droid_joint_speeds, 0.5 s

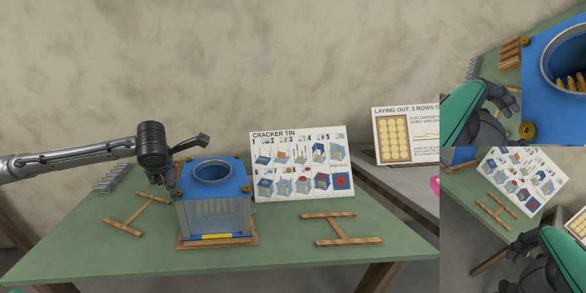R joints 69 119 -52 128 121 -55 -20, 369 -370 241, 0 1 -100, 86 50 1, 31, tips 15 24 124, 23 70 125, 7 70 125, -10 40 66, -22 39 59. L joints 135 79 -116 134 65 -99 98, 429 322 211, 1 0 -100, -67 -74 0, 38, tips 15 -17 125, 23 -70 125, 6 -70 125, -10 -41 62, -21 -38 54. Torso joints 213. Base. Head 23 17. Camera 159 36 514, 82 38 -43, 39 -92 -6

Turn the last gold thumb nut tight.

[-0.01, -0.01, 0.00, -0.01, 0.00, 0.00, 0.00, 0.68, 0.000, 0.000, 0.000, 0.000, 0.000, 0.000, 0.000, 0.000, 0.000, 0.000, 0.000, 0.000, 0.000, 0.000, 0.000, 0.06, -0.16, -0.12, -0.18, 0.03, 0.11, 0.00, 0.67, 0.000, 0.000, 0.000, 0.000, 0.000, 0.000, 0.000, 0.000, 0.000, 0.000, 0.000, 0.000, 0.000, 0.000, 0.000, 0.000, 0.000, 0.000, 0.002, 0.00, 0.00]
